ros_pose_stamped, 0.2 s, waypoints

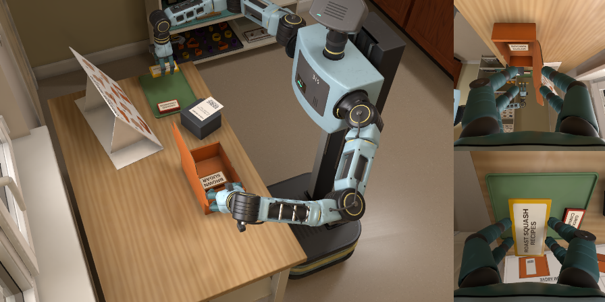R 472 -509 116, 1 0 -100, 1 100 0, 52, tips 18 -34 130, 19 35 131, -19 34 131, -19 -34 131. L 532 231 238, 0 -71 -70, 100 0 0, 35, tips 19 26 131, 19 -26 131, -19 -26 131, -19 26 131. Base. Camera 868 1011 1477, -26 -58 -77, -92 39 1
right_pose: {position: {x: 0.4720, y: -0.5093, z: 0.1163}, orientation: {x: 0.005, y: 1.000, z: -0.002, w: 0.003}}
right_gripper: {position: 0.0523}
right_thumb: {thumb_x: 0.0185, thumb_y: -0.0336, thumb_z: 0.1304}
right_index: {index_x: 0.0186, index_y: 0.0349, index_z: 0.1308}
right_middle: {middle_x: -0.0186, middle_y: 0.0343, middle_z: 0.1310}
right_ring: {ring_x: -0.0186, ring_y: -0.0342, ring_z: 0.1309}
left_pose: {position: {x: 0.5325, y: 0.2315, z: 0.2381}, orientation: {x: 0.651, y: 0.653, z: -0.273, w: 0.273}}
left_gripper: {position: 0.0353}
left_thumb: {thumb_x: 0.0189, thumb_y: 0.0258, thumb_z: 0.1309}
left_index: {index_x: 0.0186, index_y: -0.0257, index_z: 0.1310}
left_middle: {middle_x: -0.0186, middle_y: -0.0256, middle_z: 0.1311}
left_ring: {ring_x: -0.0186, ring_y: 0.0257, ring_z: 0.1309}
base: {forward: 0.0000, left: 0.0000, turn_left: 0.000}

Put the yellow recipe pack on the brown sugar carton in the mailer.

right_pose: {position: {x: 0.4708, y: -0.4232, z: 0.1271}, orientation: {x: 0.004, y: 1.000, z: 0.000, w: 0.001}}
right_gripper: {position: 0.0375}
right_thumb: {thumb_x: 0.0185, thumb_y: -0.0254, thumb_z: 0.1291}
right_index: {index_x: 0.0186, index_y: 0.0207, index_z: 0.1285}
right_middle: {middle_x: -0.0186, middle_y: 0.0197, middle_z: 0.1290}
right_ring: {ring_x: -0.0186, ring_y: -0.0206, ring_z: 0.1284}
left_pose: {position: {x: 0.5326, y: 0.2318, z: 0.2380}, orientation: {x: 0.651, y: 0.653, z: -0.273, w: 0.273}}
left_thumb: {thumb_x: 0.0189, thumb_y: 0.0260, thumb_z: 0.1310}
left_index: {index_x: 0.0186, index_y: -0.0259, index_z: 0.1305}
left_middle: {middle_x: -0.0186, middle_y: -0.0256, middle_z: 0.1306}
base: {forward: 0.0000, left: 0.0001, turn_left: 0.000}
